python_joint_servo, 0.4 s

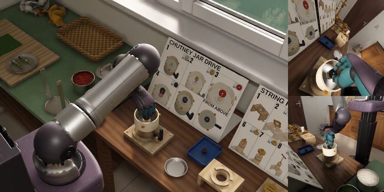R joints -6 76 43 79 103 -84 -20, 524 169 134, 0 -1 -100, 8 -100 1, 4, tips 11 33 122, 17 61 124, 7 43 67, -10 40 60, -21 40 53. Torso joints 820. Base. Camera -172 -655 1313, 45 55 -71, 77 -64 0
arm.servo_j([-0.103, 1.329, 0.753, 1.379, 1.798, -1.466, -0.353])
arm.gripper.move(0.004)
arm.move_thumb(0.011, 0.033, 0.122)
arm.move_index(0.017, 0.061, 0.124)
arm.move_middle(0.007, 0.043, 0.067)
arm.move_ring(-0.010, 0.040, 0.060)
arm.move_little(-0.021, 0.040, 0.053)
torso.move(0.820)
base.move(0.000, 0.000, 0.000)

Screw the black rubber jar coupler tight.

arm.servo_j([-0.107, 1.390, 0.775, 1.222, 1.963, -1.560, -0.190])
arm.gripper.move(0.000)
arm.move_thumb(0.017, 0.055, 0.113)
arm.move_index(0.020, 0.038, 0.113)
arm.move_middle(0.007, 0.044, 0.063)
arm.move_ring(-0.010, 0.042, 0.056)
arm.move_little(-0.021, 0.041, 0.051)
